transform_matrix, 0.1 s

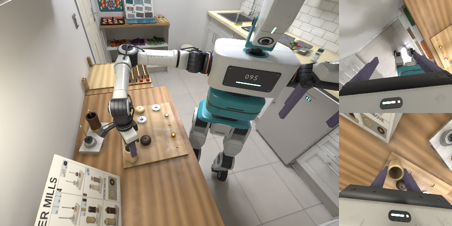R 430 -448 96, 0 0 -100, -66 -75 0, 55. L 345 140 382, 0 0 -100, 0 -100 0, 128. Base. Camera 762 -213 719, -69 -13 -71, -23 97 4
right matrix: 0.753 -0.658 0.000 0.430 -0.658 -0.753 -0.002 -0.448 0.001 0.001 -1.000 0.096; gripper: 0.055
left matrix: 1.000 0.000 0.000 0.345 0.000 -1.000 0.000 0.140 0.000 0.000 -1.000 0.382; gripper: 0.128
base: 0.000 0.000 0.000

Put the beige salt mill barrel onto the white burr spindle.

right matrix: 0.764 -0.645 0.001 0.431 -0.645 -0.764 -0.002 -0.449 0.002 0.001 -1.000 0.099; gripper: 0.044
